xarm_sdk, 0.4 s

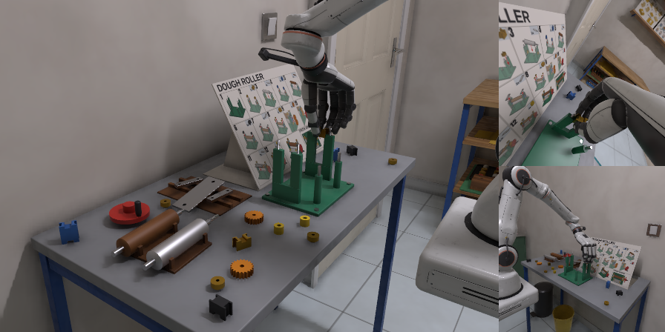R 545 -133 152, -1 -5 -100, -1 -100 5, 14, tips 21 50 176, 29 85 178, 6 86 177, -18 81 173, -39 84 155. Base. Camera 51 881 496, 54 -76 -38, -81 -58 1
arm.set_servo_cartesian([545.0, -133.5, 151.9, 177.2, 0.5, -0.6])
arm.set_gripper_position(85)
arm.move_thumb(20.8, 50.5, 175.7)
arm.move_index(29.2, 84.9, 177.5)
arm.move_middle(5.6, 85.8, 177.4)
arm.move_ring(-17.6, 81.3, 172.8)
arm.move_little(-39.3, 84.1, 155.2)
base.move(0.0, 0.0, 0.0)

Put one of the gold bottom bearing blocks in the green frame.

arm.set_servo_cartesian([545.0, -133.8, 105.4, 177.2, 0.5, -0.6])
arm.set_gripper_position(1)
arm.move_thumb(22.2, 70.6, 168.7)
arm.move_index(28.6, 71.0, 172.6)
arm.move_middle(6.6, 77.7, 173.4)
arm.move_ring(-17.7, 77.8, 170.9)
arm.move_little(-39.3, 84.0, 155.2)
